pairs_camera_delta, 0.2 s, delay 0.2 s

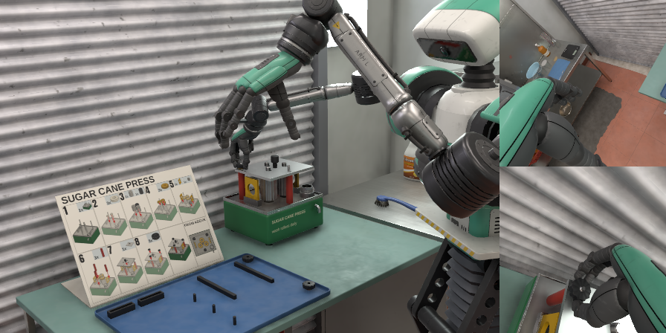R -27 -6 1964, 4 96 26, -49 -21 85, 27, tips 10 28 124, 24 70 126, 7 71 125, -9 40 59, -21 40 53. L 15 -50 985, 4 96 27, 98 -9 17, 96, tips 15 12 123, 21 -106 124, 4 -106 125, -13 -107 122, -28 -104 102. Base. Camera 739, -4 -96 -26

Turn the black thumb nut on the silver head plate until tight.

R: position x=+1 y=+1 z=+3 rotation rx=+0.0 ry=-1.4 rz=-0.4 grip=+5 thumb thumb_x=+2 thumb_y=-4 thumb_z=+1 index index_x=+0 index_y=+2 index_z=+0 middle middle_x=+0 middle_y=+0 middle_z=+0 ring ring_x=+0 ring_y=+0 ring_z=+0 little little_x=+0 little_y=+0 little_z=+0 | L: position x=+0 y=+0 z=+0 | base forward=+0 left=+0 turn_left=+0.0
